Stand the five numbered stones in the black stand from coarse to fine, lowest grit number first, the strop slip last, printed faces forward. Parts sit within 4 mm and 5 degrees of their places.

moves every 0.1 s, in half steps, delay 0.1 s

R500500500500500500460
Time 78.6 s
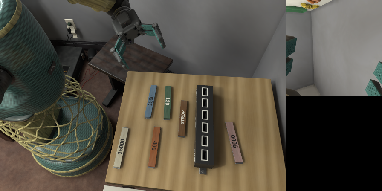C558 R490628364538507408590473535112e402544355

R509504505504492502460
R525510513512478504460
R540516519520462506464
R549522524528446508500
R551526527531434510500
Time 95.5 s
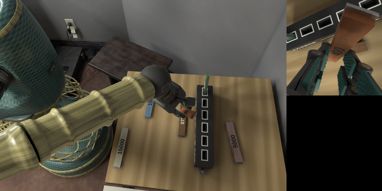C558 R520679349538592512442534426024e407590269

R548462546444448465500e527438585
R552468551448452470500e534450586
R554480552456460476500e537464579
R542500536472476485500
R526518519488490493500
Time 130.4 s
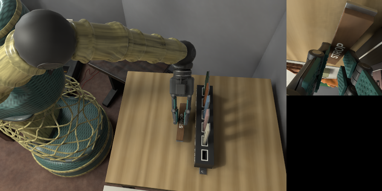C558 R519696346498567426597483483024e446582335

R488454455504516416500e425426483
R490460459517516416500e423438466
R493464462528514418500e424450448
R492464464540516421500e422462417
R494466465548516426500
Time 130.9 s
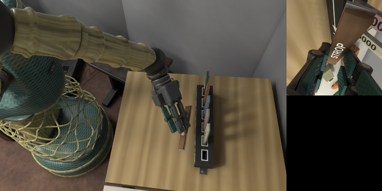C558 R516685334538563432555425462024e426564328

R498470465556514437500e419488393
R499474468559512450500e419506380
R502470467563516459500e416514381
R506470458573518464500e408502408
R515472456579520472500e413506422
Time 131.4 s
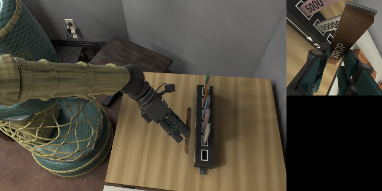C558 R516676324563567460508443418024e404562298

R526476455577522482500e433534405
R542492459566520492500e467564396
R553512469547514498500e504568420
R551522484527508501500e526550460
R539518496511504501500
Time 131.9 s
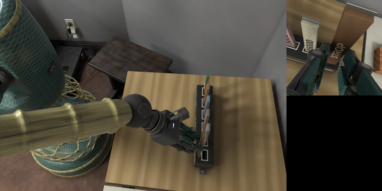C558 R526674314567574491489498401024e391572275

R522510501
R509504500
R502502501
hold
hold
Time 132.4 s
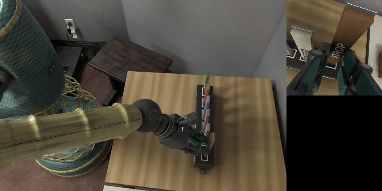C558 R530676314567574492488500401024e395575274

hold
hold
R499500502
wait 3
R500502500
R500506500
R500512500499500497500
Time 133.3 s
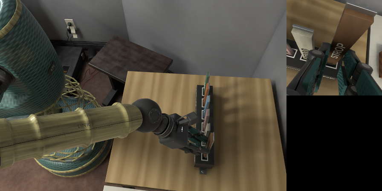C558 R530677314567574492488500401024e396575274

R499518502
R499524502
R499530502
R500534500
R500534500
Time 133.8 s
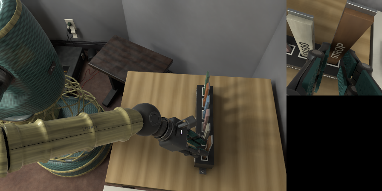C558 R530683314567573492488500401024e398578273

R499526502
R499518502
R500508500
hold
hold
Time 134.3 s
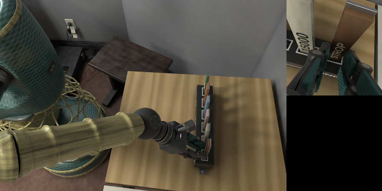C558 R530689314568573492488500401024e401581272

R500500500499500502512
hold
hold
hold
R491496504
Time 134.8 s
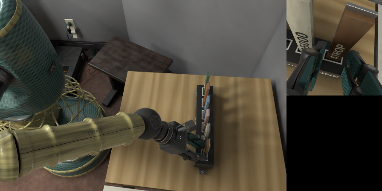C558 R530689314567574492488500401036e401581272

R474488506
R451476508
R429468510
R416462512500500500534
R411460514e416484475
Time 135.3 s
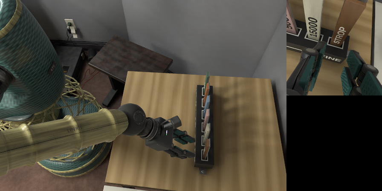C558 R520684315567573491488500401036e392578270

R418466513e423488479
R436474509e439488488
R460484508e459490496
R482492504e482494500
Re497496501
